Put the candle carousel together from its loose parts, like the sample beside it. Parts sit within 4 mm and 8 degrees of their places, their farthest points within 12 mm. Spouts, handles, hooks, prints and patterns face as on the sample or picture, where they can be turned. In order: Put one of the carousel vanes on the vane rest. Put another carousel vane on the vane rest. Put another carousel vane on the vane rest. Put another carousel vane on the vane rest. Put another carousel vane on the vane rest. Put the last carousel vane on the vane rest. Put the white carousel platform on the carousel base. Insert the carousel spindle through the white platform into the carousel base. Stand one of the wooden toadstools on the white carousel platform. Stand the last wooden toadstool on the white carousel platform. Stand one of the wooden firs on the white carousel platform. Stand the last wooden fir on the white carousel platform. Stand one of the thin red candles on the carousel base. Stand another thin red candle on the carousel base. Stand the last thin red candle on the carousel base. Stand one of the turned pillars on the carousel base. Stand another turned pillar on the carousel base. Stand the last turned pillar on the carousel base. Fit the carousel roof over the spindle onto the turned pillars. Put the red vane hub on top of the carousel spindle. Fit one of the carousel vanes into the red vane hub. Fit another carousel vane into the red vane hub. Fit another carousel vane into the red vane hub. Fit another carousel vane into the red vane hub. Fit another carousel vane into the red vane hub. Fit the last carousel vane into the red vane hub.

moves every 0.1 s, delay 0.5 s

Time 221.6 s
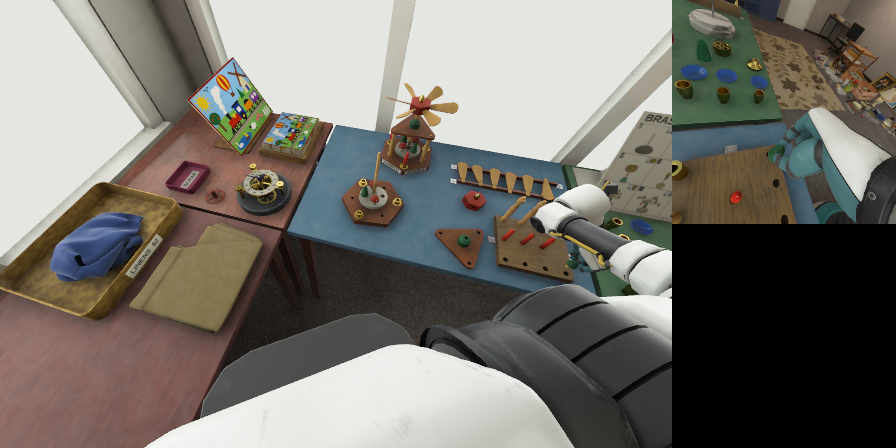C556 R662659325519598511563496423003t515535624i516559625m506545563r490541557l479541552e613578269

R453492526494473503500
R453494526496472504500
R454498527498472504500
R455500527499472504500
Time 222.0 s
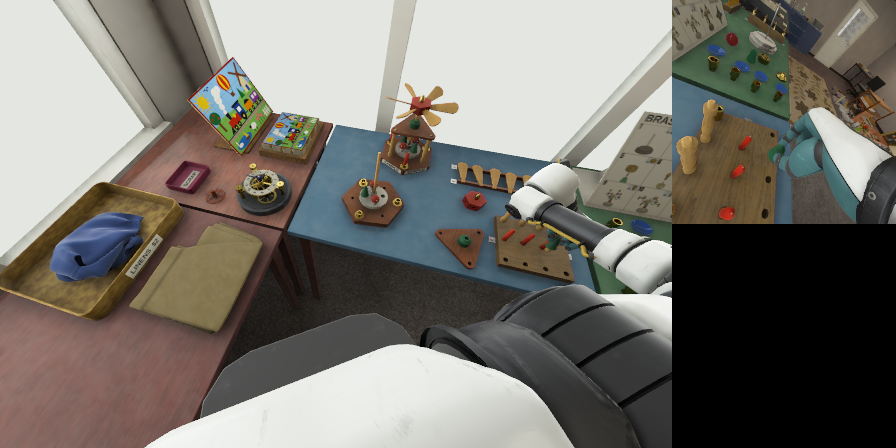C556 R643650338513599499590488457003t515535624i516559625m506545563r490543556l478542551e611583270

R454502527500472505500
R454502526501472505500
R453503526502472505500
R453502525502473506500
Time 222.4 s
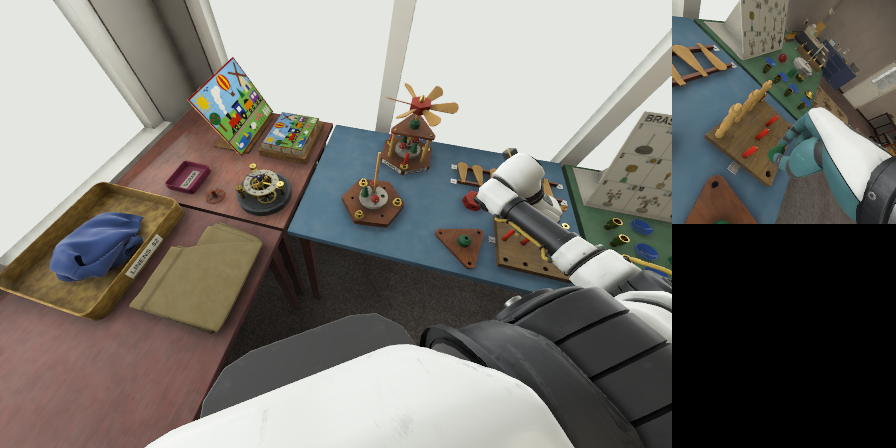C556 R626648348509599496599491492003t515535624i516559625m506545563r490543556l478542551e606593271

R453502524502474506500
R454502523503475506500
R453503522504476506500
R453502522504476506500
